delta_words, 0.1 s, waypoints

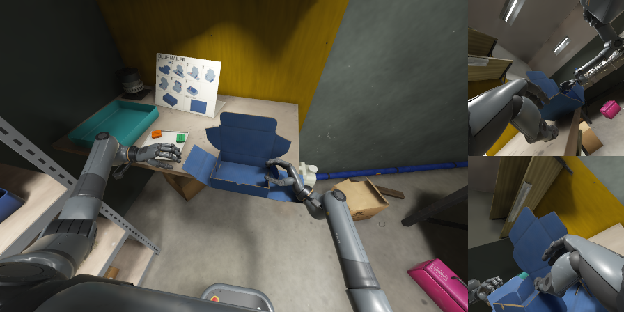R 133 526 396, -98 7 21, 16 -42 89, 38, tips 20 22 123, 26 76 124, 6 77 125, -15 79 121. L -246 536 446, 75 66 5, -66 75 -4, 46, tips 17 -15 124, 26 -78 125, 6 -78 125, -15 -79 121. Base. Head 8 48. Camera 1458, 0 74 67, 100 0 0

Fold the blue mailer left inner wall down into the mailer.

R down 6 tipnear 1 open 5t497495501i500500500m500500500r500498500 L right 15 down 30 near 3 ccw 2 open 1t500500500i500500500m500500500r500500500 B500500500 E502500
